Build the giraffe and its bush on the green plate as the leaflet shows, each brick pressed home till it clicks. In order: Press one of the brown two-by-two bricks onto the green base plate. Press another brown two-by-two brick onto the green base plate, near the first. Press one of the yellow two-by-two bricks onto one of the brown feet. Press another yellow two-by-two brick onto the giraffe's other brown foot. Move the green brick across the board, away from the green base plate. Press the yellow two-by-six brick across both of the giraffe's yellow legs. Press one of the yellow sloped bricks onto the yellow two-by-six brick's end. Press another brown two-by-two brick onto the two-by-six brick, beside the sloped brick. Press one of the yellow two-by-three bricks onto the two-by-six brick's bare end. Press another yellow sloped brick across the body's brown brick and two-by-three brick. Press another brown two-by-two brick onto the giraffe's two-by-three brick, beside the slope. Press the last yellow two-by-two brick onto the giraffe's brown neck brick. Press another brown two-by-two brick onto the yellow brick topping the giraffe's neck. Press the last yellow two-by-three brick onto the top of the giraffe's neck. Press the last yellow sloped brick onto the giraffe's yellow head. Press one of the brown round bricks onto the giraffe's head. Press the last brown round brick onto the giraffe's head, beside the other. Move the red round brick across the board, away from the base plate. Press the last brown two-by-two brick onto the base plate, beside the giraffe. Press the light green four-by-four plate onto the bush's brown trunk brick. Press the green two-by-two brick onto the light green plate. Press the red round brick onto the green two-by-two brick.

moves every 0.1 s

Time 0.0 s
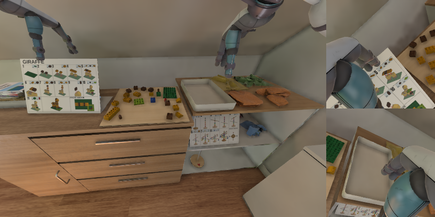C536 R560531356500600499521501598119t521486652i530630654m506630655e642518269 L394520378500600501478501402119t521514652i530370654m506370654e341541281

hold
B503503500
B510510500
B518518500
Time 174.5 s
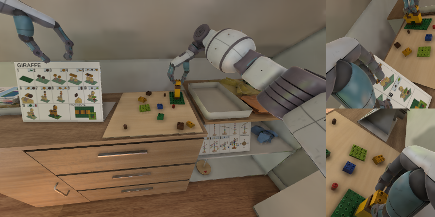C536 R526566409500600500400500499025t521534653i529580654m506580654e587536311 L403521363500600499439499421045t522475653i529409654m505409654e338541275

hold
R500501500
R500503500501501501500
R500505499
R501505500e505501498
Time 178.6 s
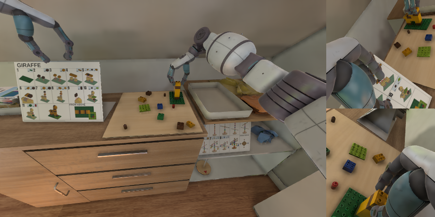C536 R526568409498600501400498500030t521531653i530582654m506582655e589538311 L403521363500600499439499421045t522475653i529409654m505409654e338541275

R500488498t500494500i500507500m500509500
R500487486t501492500i500509500
R501492471t501495500i500506500e533504487
R502502457e546511481
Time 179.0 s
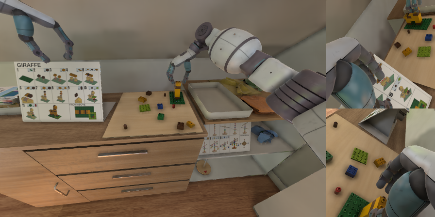C536 R526564403499600501400499500045t521525653i530590654m506590655e596538308 L403521363501600499439499421045t522475653i529409654m505409654e338541275

R501511450500501500500e549517477
R500514453499504501500e545518476
R500512462499509501500
R500509472499514501500
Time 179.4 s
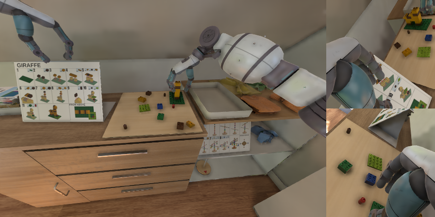C536 R526568384500600502400499506046t521525653i530591654m506591655e614543298 L403521363501600499439500421045t522475653i529409654m505409654e337541275

R499507479499517501500
R500506482499519501500
R500506483499519501500
R500505483500519501500e522496482
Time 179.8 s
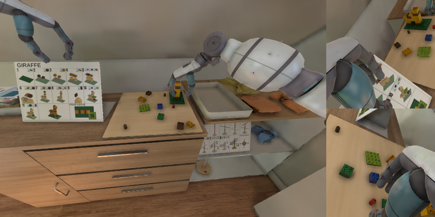C536 R526571376500600501405499532046t521525653i530591654m506591655e625545290 L403521363501600499439499421045t522475653i529409654m505409654e338541275

R500505484500519501500e520493483
R500505483500519501500
R500506483500519500500
R500505484500519500500
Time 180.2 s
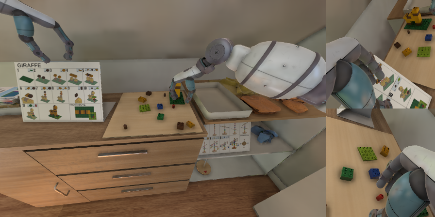C536 R525573369500600501418499558046t521525653i530591654m506591655e632542284 L403521363501600499439499421045t522475653i529409654m505409654e338541275

R499505484500519500500
R500506484500519501500
R500505483500519501500e507492492
R500506483500520500500
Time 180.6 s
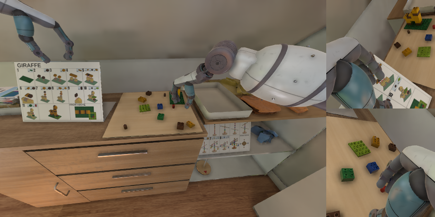C536 R525576362500600501438499578046t521525653i530591654m506591655e637540279 L403521363501600499439499421045t522475653i529409654m505409654e338541275

R499505484500519500500
R499505484499519500500
R500505484499519500500
R500506484500519500500
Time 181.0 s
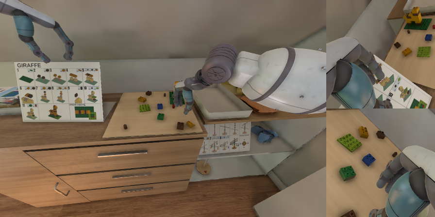C536 R525578356500600500462500593046t521525653i530591654m506591655e638539278 L403521363500600499439499421045t522475653i529409654m505409654e338541275

R500506484500519500500e497495503
R500505484500519499500
R500505484500519499500
R499506484499519500500
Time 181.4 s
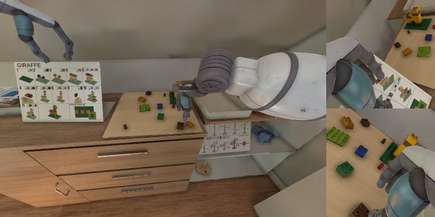C536 R525580349500600501490499599046t521525653i530591654m506591655e636537279 L403521363500600499439499421045t522475653i529409654m505409654e338541275

R499506484499519500500
R500507484499519499500
R500507486500517499500e488496511
R500505492500510499500
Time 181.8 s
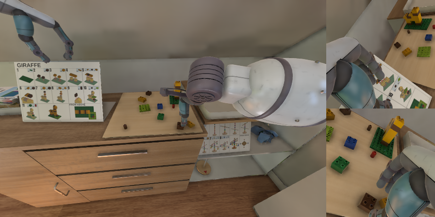C536 R525583342499600501517499599046t521525653i530591654m506591655e632538283 L403521363500600499439499421045t522475653i529409654m505409654e338541275

R500502497
hold
R500500500499500500500
hold
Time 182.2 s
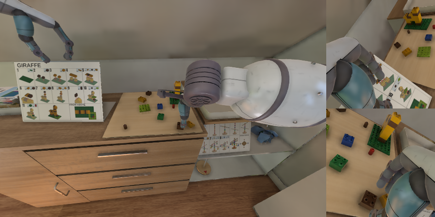C536 R525583341500600500520500598046t521525653i530591654m506591655e632537284 L403521363500600499439499421045t522475653i529409654m505409654e338541275

hold
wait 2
R499500500
hold
hold
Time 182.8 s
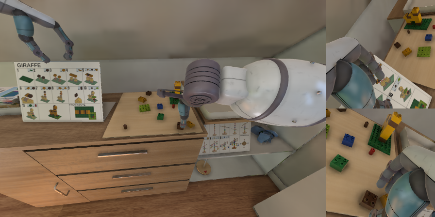C536 R525583341500600500520500598046t521525653i530591654m506591655e631537284 L403521363500600499439499421045t522475653i529409654m505409654e338541275

hold
R496508504
R492515508
R493520508
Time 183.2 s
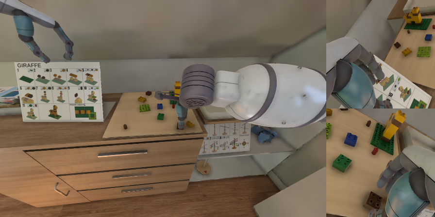C536 R523587343500600500520500598046t522525653i530591654m506591655e630539286 L403521363500600499439499421045t522475653i529409654m505409654e338541275

R496519505
R499517502
R500513500
R500508500
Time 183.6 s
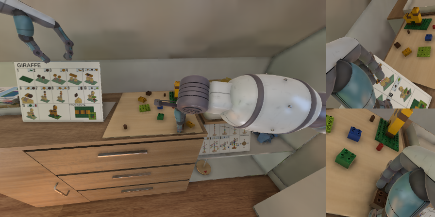C536 R522594344500600500520500598046t521525653i530591654m506591655e629544287 L403521363500600499439499421045t522475653i529409654m505409654e338541275

R500503500
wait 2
R500500500t500501501m500498500
Rt500505501i500496501m500495500
Ri500496500m500495500
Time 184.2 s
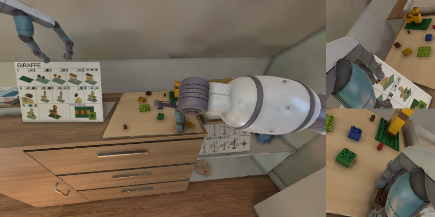C536 R522594344500600500520500598043t522525653i530590654m506589655e629544286 L403521363500600499439499421045t522475653i529409654m505409654e338541275

Rt500506500i500495500m500495500
Rt500506500i500494500m500495500
Rt500505500m500495500
Rt500505500i500495500m500495500
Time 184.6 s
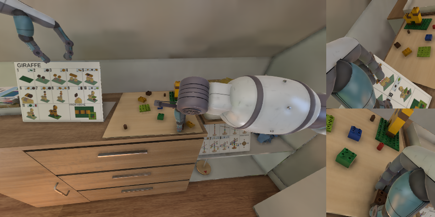C536 R522594344500600500520500598031t522532654i530583655m506582655e629544287 L403521363500600499439499421045t522475653i529409654m505409654e338541275

Rt500502500i500494500m500495500
Rt500502499i500498499m500499499
Rt501513497i500493498m500497498
Rt502525493i500487496m500494497
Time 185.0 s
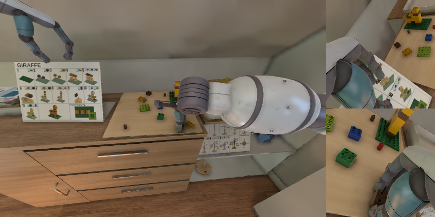C536 R522594344500600500520500598028t522532654i530581654m506581654e629544286 L403521363500600499439499421045t522475653i529409654m505409654e338541275

Rt503533489i500481494m501490496
R500499500t503531490e500495500
R500494500i499480493m501489496
R500488500
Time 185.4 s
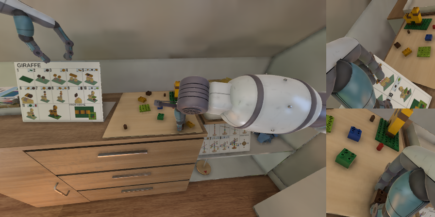C536 R522593344500600500520500598025t522535653i530581655m506581654e629543286 L403521363500600499439499421045t522475653i529409654m505409654e338541275

R500483500
R500481500
R500487500
hold
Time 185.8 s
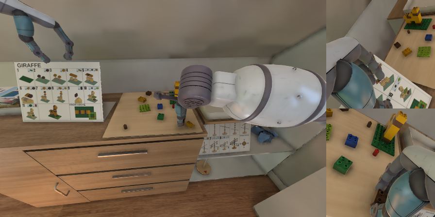C536 R522587344500600500520500598025t522535653i529580654m506580654e629540287 L403521363500600499439499421045t522475653i529409654m505409654e338541275

R500500500
hold
R500497501
R500485509500499499500
R500472519500498500500e495482503
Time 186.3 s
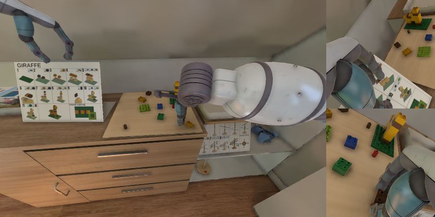C536 R522584346500600500519500598025t522534653i529580654m506580654e628538287 L403521363500600499439499421045t522475653i529409654m505409654e337541275

R501469534500497500500e495483504
R502474545500496500500e492488506
R502479552500496501500e490493508
R502479554501495501500e488492509
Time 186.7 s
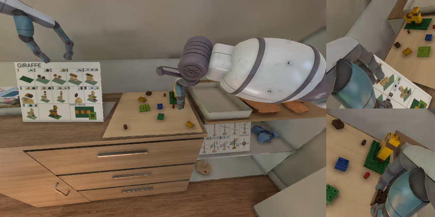C536 R523573363500600499514501599025t522534653i529580654m506580654e625533290 L403521363500600499439499421045t522475653i529409654m505409654e338541275

R502480553501495501500e487495510
R502481553502495501500e483494512
R501482554502495501500e481494513
R502482554501496501500e479495514
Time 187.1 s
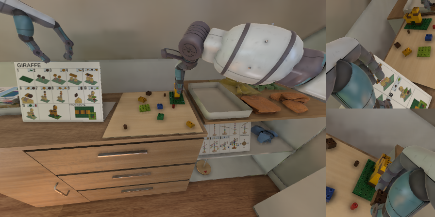C536 R524565385499600499507501600025t522534653i529580654m506580654e618530295 L403521363500600499439499421045t522475653i529409654m505409654e338541275

R502484554501496501500e478496514
R502487552502496501500e477496514
R501496542502496500500
R501505529502497500500
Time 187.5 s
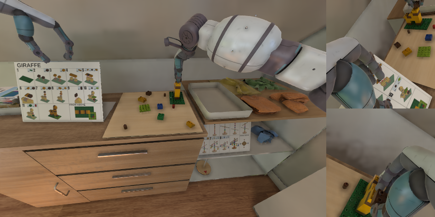C536 R525559406498600499501501600025t522534653i529580654m506580654e608528301 L403521363500600499439499421045t522475653i529409654m505409654e338541275

R501507515
hold
hold
hold
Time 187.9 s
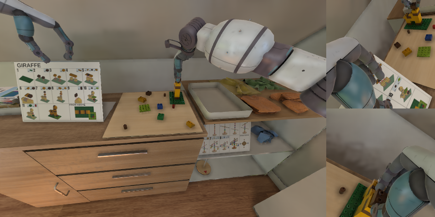C536 R525561410498600500499500600025t522534653i529580654m506580654e606529302 L403521363500600499439499421045t522475653i529409654m505409654e338541275

R500501500
R500503500
R500505500
R500505500501499500500
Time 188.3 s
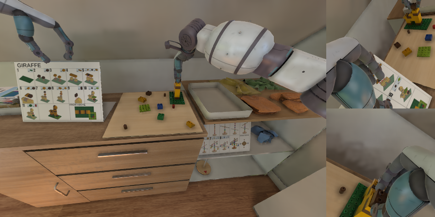C536 R525562410498600501499499600025t522534653i529580654m506580654e607530302 L403521363500600499439499421045t522475653i529409654m505409654e338541275

R500504500
R500503499
hold
hold
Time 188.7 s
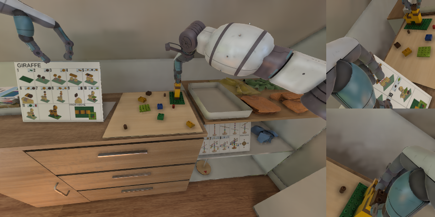C536 R525563410498600502499498600025t522534653i529580654m506580654e608531302 L403521363500600499439499421045t522475653i529409654m505409654e338541275

hold
R500501501
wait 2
R499501501
hold
R499501500
R500501499
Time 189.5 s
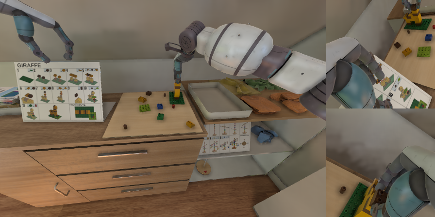C536 R525563410498600502499498600025t522534653i529580654m506580654e607531302 L403521363500600499439499421045t522475653i529409654m505409654e338541275

hold
hold
R501502500
R501504500
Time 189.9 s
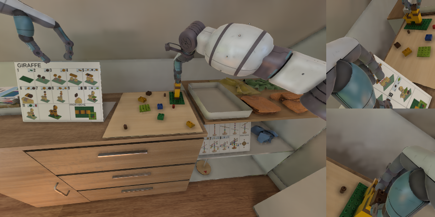C536 R525563410498600502499498600025t522535653i529580654m506580654e607531302 L403521363500600499439499421045t522475653i529409654m505409654e338541275

R500506500
R500508501
R500509501
R501510500
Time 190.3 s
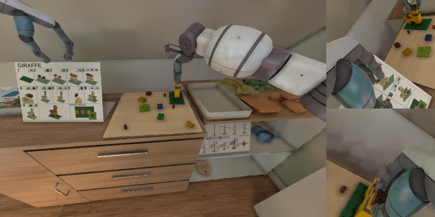C536 R525564410498600502499498600025t522535653i529580654m506580654e607532302 L403521363500600499439499421045t522475653i529409654m505409654e338541275

R501510500
R501512501
R500514501
hold
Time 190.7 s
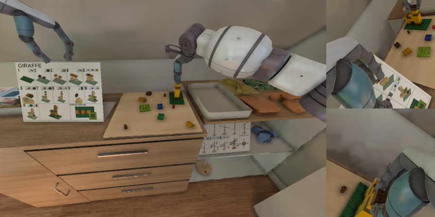C536 R525565410498600502499498600025t522535653i529581654m506580654e608532303 L403521363500600499439500421045t522475653i529409654m505409654e338541275

R500502502500500500500
R501502502499500500500
hold
hold
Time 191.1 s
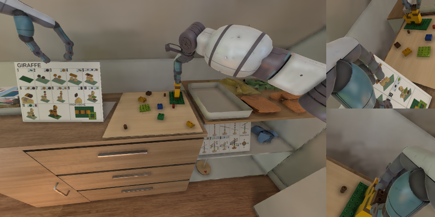C536 R525564410498600501498499600025t522535653i529580654m506580654e607532302 L403521363500600499439499421045t522475653i529409654m505409654e338541275

R500503500
hold
Rt502529490i500481494m500490497
Rt501514497i500491498m500495499
R501502500t500499500i500500501m501500500
R501501500i500501500m500501500
Rt500499500
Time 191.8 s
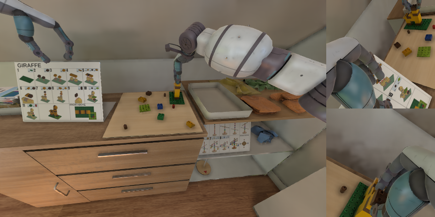C536 R525564410498600501498498600029t522533653i529582655m506582655e607532302 L403521363500600499439499421045t522475653i529409654m505409654e338541275

R500500500i500500499m500501500
Rt500499500i500501500m500501500
R500495500t500495500i500505500m500505500
R500489500t500491500i500510500m500508500
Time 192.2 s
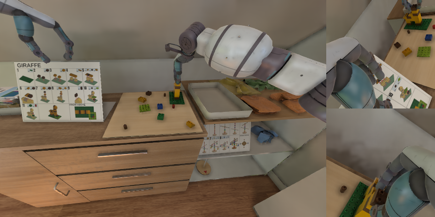C536 R525564410498600501499499600032t522531653i529584655m506584655e607532302 L403521363500600499439499421045t522475653i529409654m505409654e338541275

R493483499500502500500t500493500i500508500
R481481496500505500500t500497500i501503500
R467485494499508500500e475485511
R455492492499511499500e467484513
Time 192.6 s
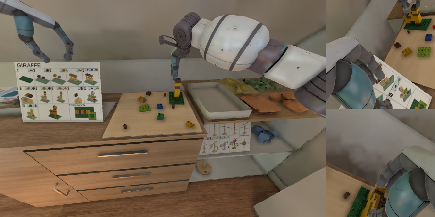C536 R518557409497600501505499600045t522525653i530591655m506591655e601527305 L403521363500600499439499421045t522475653i529409654m505409654e337541275

R449498491500512499500e461488515
R447501491500513499500e455490516
R450504491500513499500e455492514
R451512491500513499500e454497513
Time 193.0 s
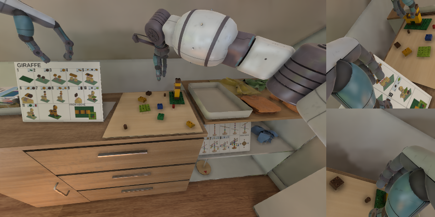C536 R497557405499600501524500597045t522525653i530591655m506591655e584523311 L403521363500600499439499421045t522475653i529409654m505409654e338541275

R456523492500512499500e458504511
R461533493499512500500
R467539495499513500500
R471542495500512499500
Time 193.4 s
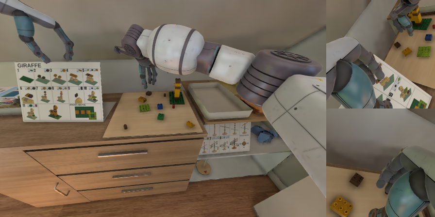C536 R480569402499600500541500591045t522525653i530591655m506591655e567527316 L403521363500600499439499421045t522475653i529409654m505409654e338541275

R476540496500511499500e470517505
R481535496500509500500e475515504
R488523498500506500500e483509502
R495510499e492505501
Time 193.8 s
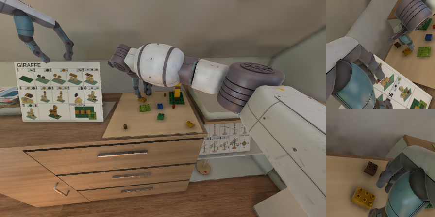C536 R472584401500600500553500585045t522525653i530591655m506591655e557534317 L403521363500600499439499421045t522475653i529409654m505409654e338541275

hold
hold
hold
hold
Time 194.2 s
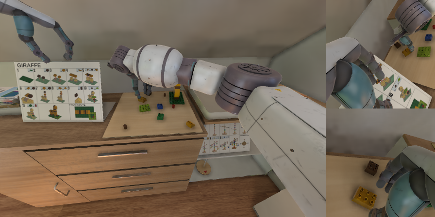C536 R471584401500600500553500585045t522525653i530591655m506591655e556534318 L403521363500600499439499421045t522475653i529409654m505409654e338541275

R498508506
R496515511500499500500
R495519510500498500500
R497518506
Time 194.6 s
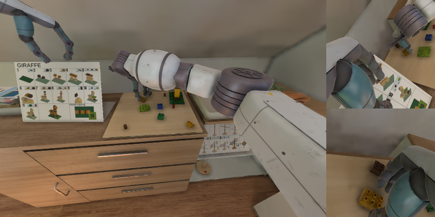C536 R470590404500600500552500586045t522525653i530591655m506591655e554537318 L403521363500600499439499421045t522475653i529409654m505409654e338541275

R499517502500499500500
R500514501
R500508500
hold
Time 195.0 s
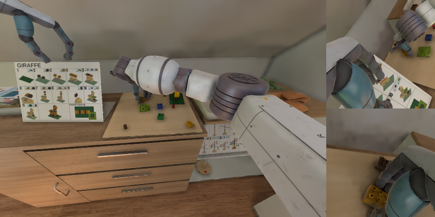C536 R470594405500600500551500586045t522525653i530591655m506591655e553540318 L403521363500600499439499421045t522475653i529409654m505409654e338541275

hold
Rt500504500i500498500m500498500
Rt500507500i500495500m500495500
Ri500495500
Rt499505500i500495500m500495500
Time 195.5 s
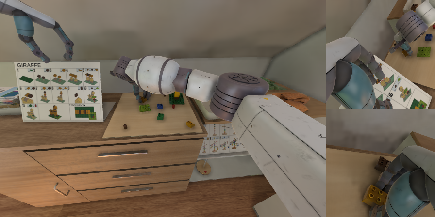C536 R470594405500600500551500586034t522531653i530586655m506586655e553540318 L403521363500600499439499421045t522475653i529409654m505409654e338541275

Rt499505500i500494500m500495500
Ri500495500m500495500
Rt500501500i500494500m500495500
Rt501506498i500496499m500498499
